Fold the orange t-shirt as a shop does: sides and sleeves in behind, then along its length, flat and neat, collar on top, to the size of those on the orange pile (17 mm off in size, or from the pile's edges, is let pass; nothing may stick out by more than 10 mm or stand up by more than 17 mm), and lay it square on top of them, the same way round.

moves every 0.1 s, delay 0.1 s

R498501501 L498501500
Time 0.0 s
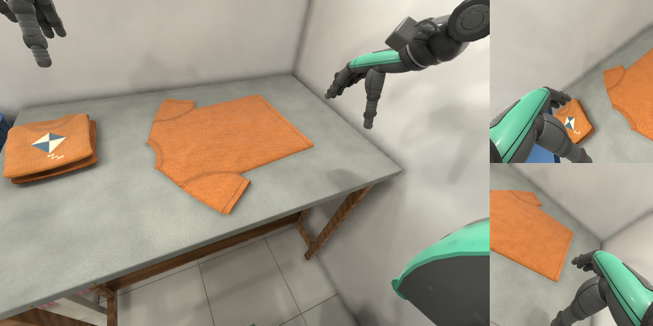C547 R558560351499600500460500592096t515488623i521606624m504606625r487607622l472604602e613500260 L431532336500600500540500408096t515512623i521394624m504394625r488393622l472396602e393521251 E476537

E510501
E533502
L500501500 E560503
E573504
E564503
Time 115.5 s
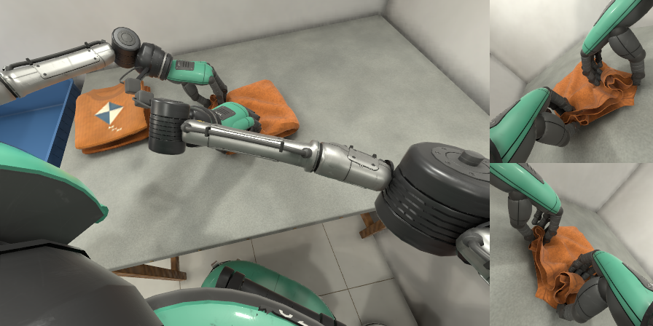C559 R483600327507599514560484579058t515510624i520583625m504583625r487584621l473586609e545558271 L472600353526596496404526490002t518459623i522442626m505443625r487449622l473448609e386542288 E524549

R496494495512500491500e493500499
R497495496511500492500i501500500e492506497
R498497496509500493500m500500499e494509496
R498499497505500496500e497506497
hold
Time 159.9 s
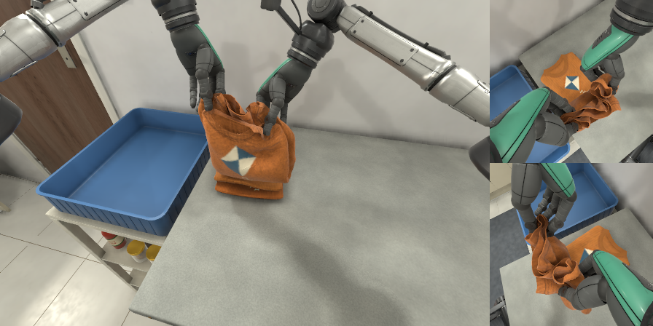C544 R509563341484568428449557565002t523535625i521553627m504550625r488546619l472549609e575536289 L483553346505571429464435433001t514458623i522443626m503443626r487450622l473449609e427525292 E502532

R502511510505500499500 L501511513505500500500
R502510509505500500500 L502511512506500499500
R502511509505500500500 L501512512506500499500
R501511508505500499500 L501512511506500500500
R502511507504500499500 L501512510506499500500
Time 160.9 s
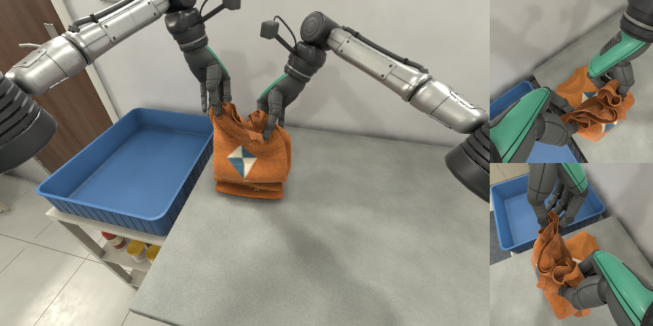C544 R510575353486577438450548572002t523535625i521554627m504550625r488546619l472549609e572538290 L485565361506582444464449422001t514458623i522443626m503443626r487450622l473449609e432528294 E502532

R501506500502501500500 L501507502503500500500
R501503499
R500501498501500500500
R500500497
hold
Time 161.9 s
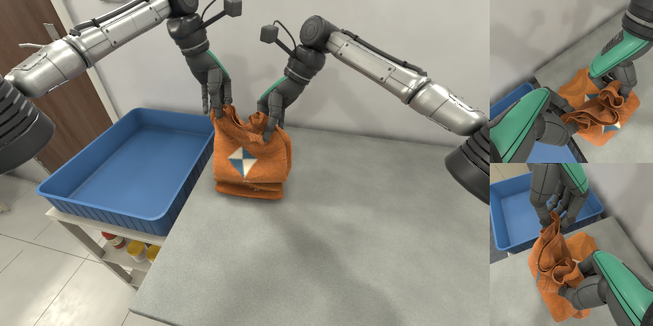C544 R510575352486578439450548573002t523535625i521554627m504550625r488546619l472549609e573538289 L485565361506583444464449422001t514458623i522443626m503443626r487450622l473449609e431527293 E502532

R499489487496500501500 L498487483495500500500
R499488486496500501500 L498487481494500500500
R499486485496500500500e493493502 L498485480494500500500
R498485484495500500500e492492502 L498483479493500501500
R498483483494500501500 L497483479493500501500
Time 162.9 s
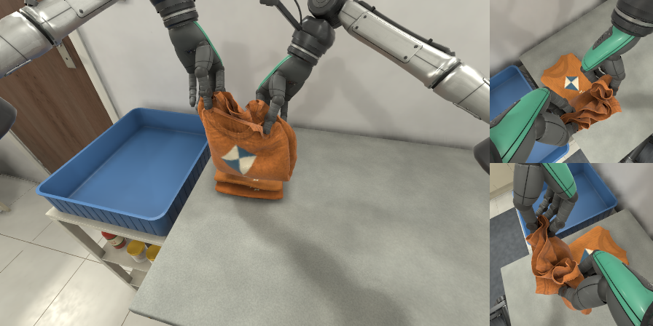C544 R509560337484568428450557565002t523535625i521553627m504550625r488546619l472549609e579535288 L482550341505570429465434433001t514458623i522443626m503443626r487450622l473449609e423524291 E502532

R498498478 L498498478e495501499
R499499480499500500500 L498499479498500500500e496500499
R499499482 L498500482
R499500485 L499501486
R499501491 L500501491
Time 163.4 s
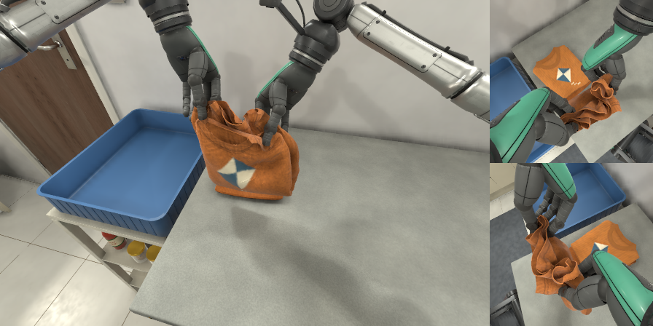C543 R508560327484567427450558564002t523535625i521553627m504550625r488546619l472549609e585537285 L481550332505568427465433435001t514458623i522443626m503443626r487450622l473449609e416525289 E502532

L500500496
hold
hold
hold
R500503500 L500504499
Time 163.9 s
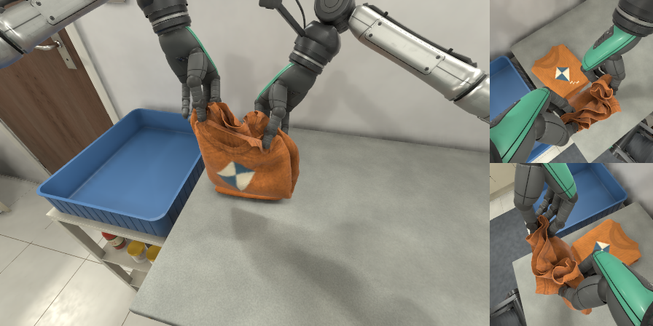C544 R508560327484566427450558564002t523535625i521553627m504550625r488546619l472549609e585537285 L481550332505568427465433435001t514458623i522443626m503443626r487450622l473449609e415525289 E502532

R500507502 L500507501
R501511504 L500509504501500500500
R501512505 L501510505
R501512507 L501511507502500500500
R501512508 L501511509503501500500
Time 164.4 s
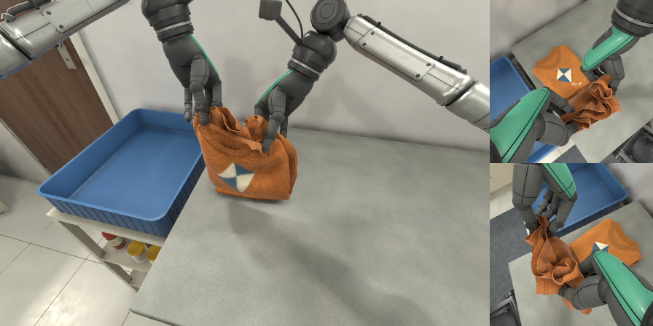C544 R508565330484566427450558564002t523535625i521553627m504550625r488546619l472549609e584539286 L482554335505569428465434434001t514458623i522443626m503443626r487450622l473449609e417527289 E502532

R501512509502500500500 L501511511504500500500
R501512509503500499500 L501511513504500500500
R502511510504500499500 L501511514504500500500
R502511510504500500500 L502512514504500499500
R502511510503500500500 L502512513504500499500
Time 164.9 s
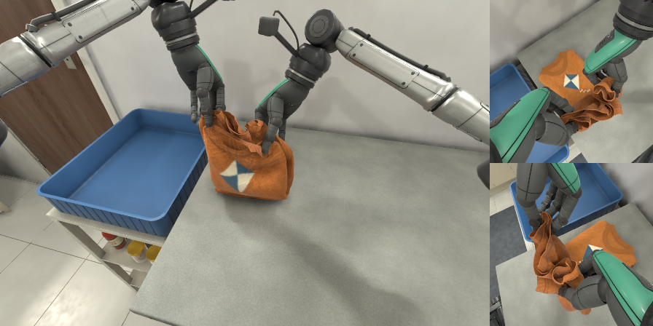C544 R509571337484570430450555567002t523535625i521553627m504550625r488546619l472549609e581541287 L483560343505574433464438430001t514458623i522443626m503443626r487450622l473449609e420529291 E502532

R501511509503500500500 L501512513504500500500
R501510508503500499500e487499505 L501512512504500500500
R501509508503500499500e487498505 L501512510504500500500
R501508507503500500500 L501510509
R501507506 L501509508503500499500
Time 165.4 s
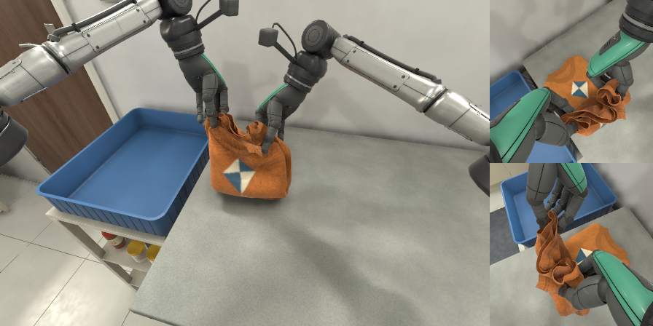C544 R509575342485573434450552569002t523535625i521553627m504550625r488546619l472549609e579540287 L483565351505577437464443427001t514458623i522443626m503443626r487450622l473449609e425530292 E502532

R501506504502500500500 L501508506
R500505502 L500507504502499500500
R500503500
L500502498501500500500
hold
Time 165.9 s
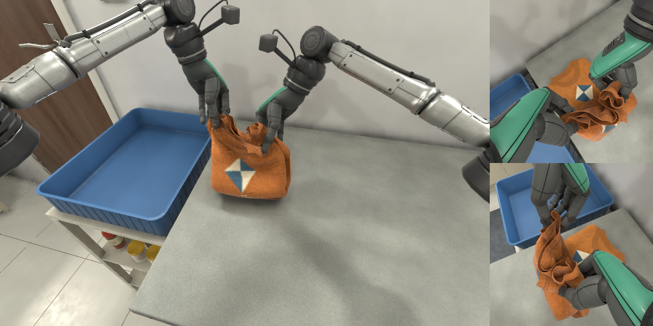C544 R509577345485575435450551570002t523535625i521554627m504550625r488546619l472549609e578541288 L484568354506579439464445425001t514458623i522443626m503443626r487450622l473449609e426531293 E502532

L500500497
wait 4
R501501500501500500500 L500502500501500500500
R501502502502500499500 L501504502502500500500
R501503504502500499500 L501506504503500500500
R502504506503500500500 L500507506504500500500e515499503
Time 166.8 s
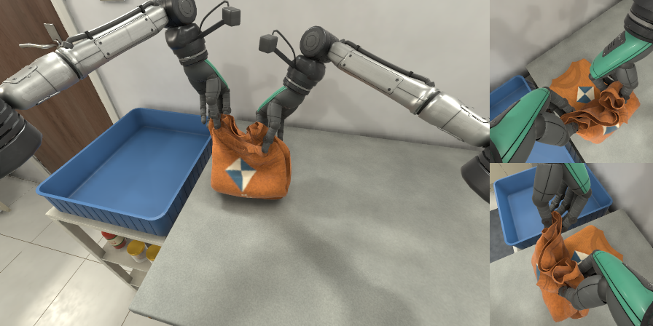C544 R510578346485576437450550571002t523535625i521554627m504550625r488546619l472549609e577541288 L484570356506581441464447423001t514458623i522443626m503443626r487450622l473449609e427531293 E502532

R502505507503500500500 L501508507504500499500
R502506507503500500500 L501508507505500499500
R502506507504500499500 L501510508505500499500
R502507507504500499500 L501510509506500500500
R502507508504501500500 L502511508506500500500
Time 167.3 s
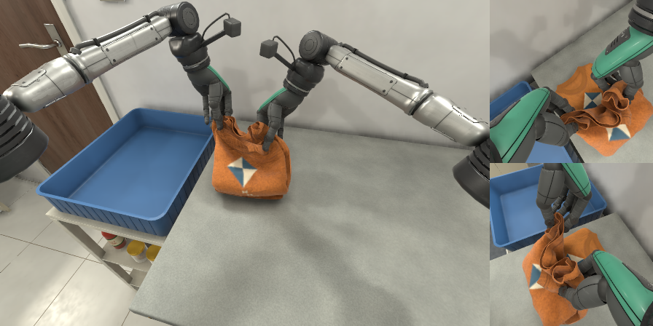C544 R511581352486580441450546574002t523535625i521554627m504550625r488546619l472549609e576541289 L485574362506585448463454419001t514458623i522443626m503443626r487450622l473449609e428532293 E502532

R502507507504500500500 L502511507506500499500
R502507506504500499500 L501511507506500499500
R502507505504500499500 L501511507505499500500
R501506504504500500500 L501511506505499500500
R502506503503500500500 L501510504505500499500
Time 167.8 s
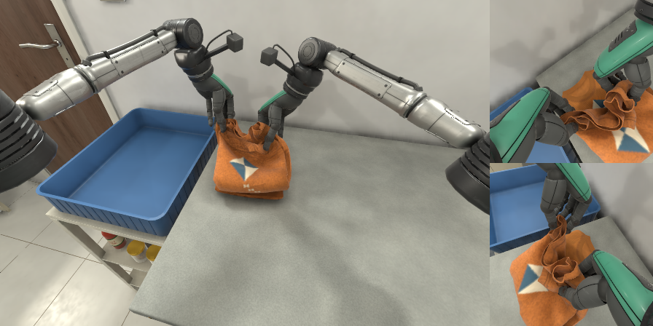C544 R511585357486584447451541577002t523535625i521554627m504550625r488546619l472549609e574542289 L486581368507590457463462415000t514458623i522443626m503443626r487450622l473449609e429535294 E502532

R501505502503500500500 L500508503504500499500
R501504501 L500506502503500500500
hold
L500502497
R500500497
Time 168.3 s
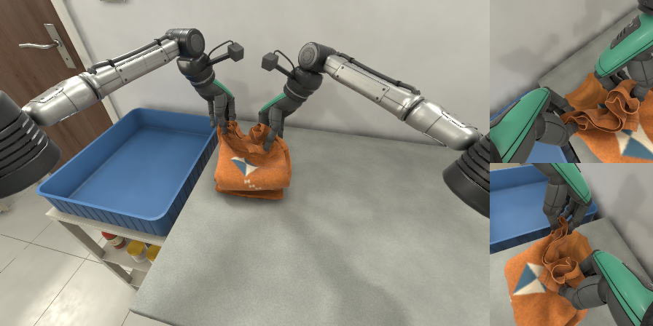C544 R512587358486585449451539578002t523535625i521554627m504550625r488546619l472549609e574543289 L486583370507591460463466414000t514458623i522443626m503443626r487450622l473449609e429536294 E502532

hold
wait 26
R500498495 L499496494499500500500
R499495493499500500500 L499493492498500500500
R499493491497500500500 L499490490497500500500
R499492490496500500500 L498488488496500500500
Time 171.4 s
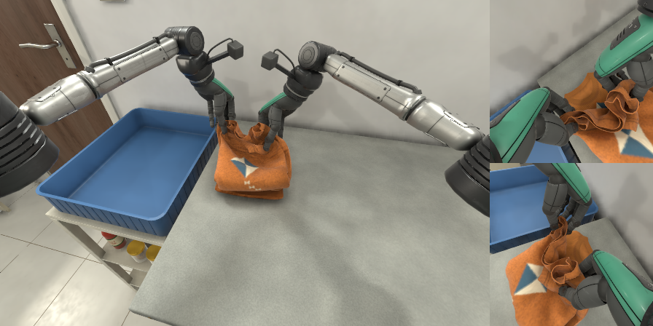C544 R512585357486584448451540577002t523535625i521554627m504550625r488546619l472549609e574542289 L486581369507591458463464415000t514458623i522443626m503443626r487450622l473449609e428535293 E502532

R499492489496500500500 L498486486495500500500
R498491487496500501500 L498485485494500501500
R498489486496500501500 L498484483494500501500
R498489486496500500500 L498484482494500500500
R498488485495500500500 L497483481493500500500
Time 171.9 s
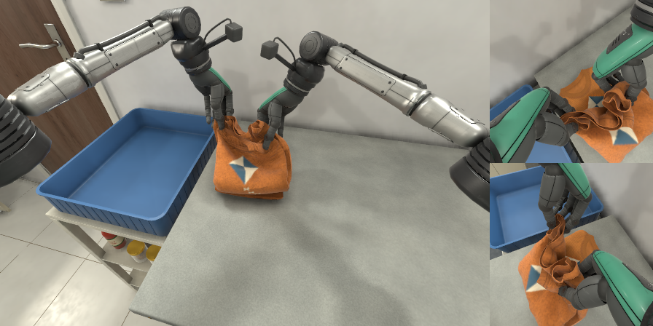C544 R511580352486580442450545574002t523535625i521554627m504550625r488546619l472549609e576541288 L485573362507586450463455419001t514458623i522443626m503443626r487450622l473449609e427532293 E502532

R498488484494500501500 L497482480493500501500
R498488484495500501500e494495502 L498482479493500501500e509491502
R498488483495500500500 L498483479492500501500e510491502
R498487483495500500500 L497483478492500501500e509493502
R498487483495500501500 L497483478492500500500
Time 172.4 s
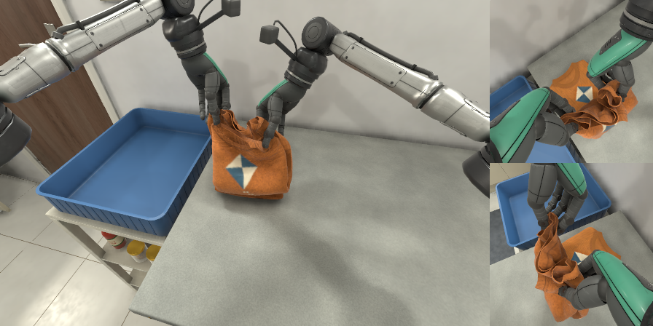C544 R509573344485574434450552570002t523535625i521554627m504550625r488546619l472549609e578539288 L484563352505579438464444425001t514458623i522443626m503443626r487450622l473449609e424527292 E502532

R498486483495500501500 L497482479493500500500
R498485482494500500500 L498483479493501500500
R498485483495500500500 L497485479493501501500
R498487483496500501500 L497487479493500501500
R498492483 L498491480
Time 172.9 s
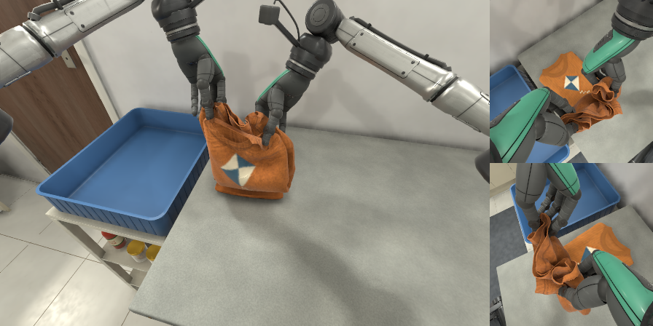C544 R508565336484568428450557565002t523535625i521554627m504550625r488546619l472549609e581538287 L482554341504570429465434433000t514458623i522443626m503443626r487450622l473449609e421526291 E502532

R498496482 L498496480498500500500
R498499482499500500500 L498499480
R498501483 L498500482
R499502484 L499501484
R500502487e500500500 L499501487
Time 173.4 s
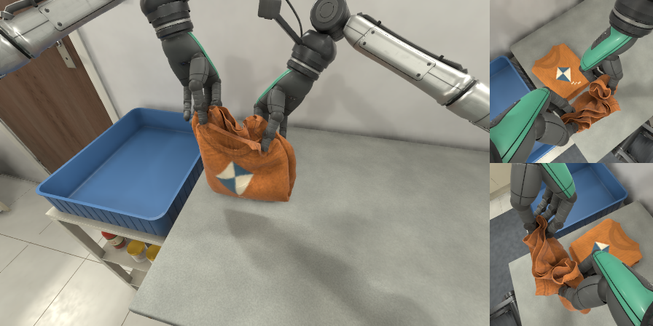C544 R507563327484566427450558564002t523535625i521554627m504550625r488546619l472549609e586539285 L481552332504568427465432435000t514458623i522443626m503443626r487450622l473449609e415527289 E502532

R500501492 L499500491
hold
L500501498
R500501498
hold
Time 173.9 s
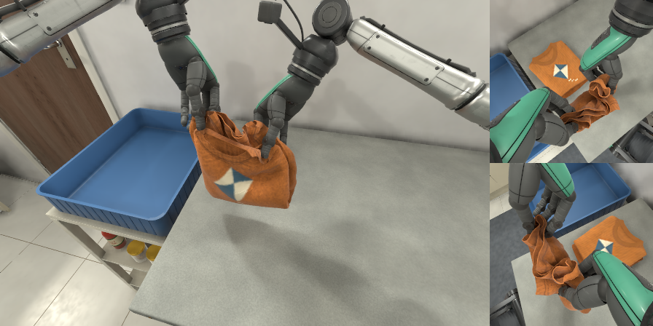C544 R507564325484566427450558564002t523535625i521554627m504550625r488546619l472549609e587539284 L481552329504568427465432435000t514458623i522443626m503443626r487450622l473449609e413527288 E502532

hold
hold
hold
hold
hold
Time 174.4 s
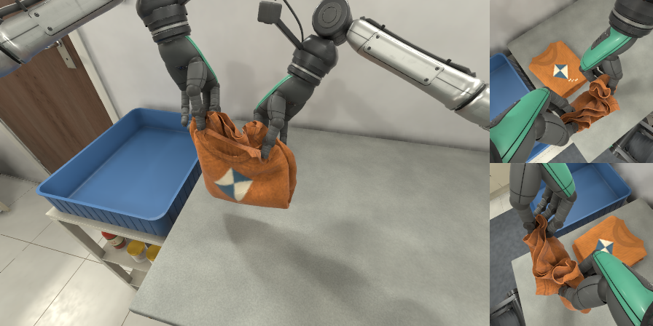C544 R507564325484566427450558564002t523535625i521554627m504550625r488546619l472549609e587539284 L481552329504568427465432435000t514458623i522443626m503443626r487450622l473449609e413527288 E502532

hold
hold
hold
hold
hold
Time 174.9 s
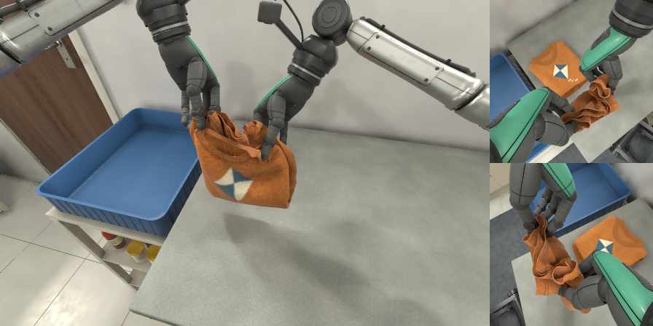C544 R507564325484566427450558564002t523535625i521554627m504550625r488546619l472549609e587539284 L481552329504568427465432435000t514458623i522443626m503443626r487450622l473449609e413527288 E502532

hold
hold
R500504499 L500503499
R499507500 L500507499
R499510500 L500510500
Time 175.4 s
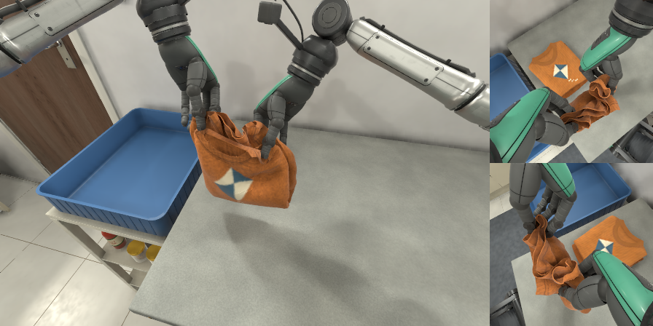C544 R507565325484566427449558564002t523535625i521554627m504550625r488546619l472549609e587540284 L481553329504568427465432435000t514458623i522443626m503443626r487450622l473449609e413528288 E502532

R500511501 L500511501
R501512502 L500511502e509502504
R501513504 L500512503
R501514506 L500512506501500500500
R501514507 L501513507502500500500
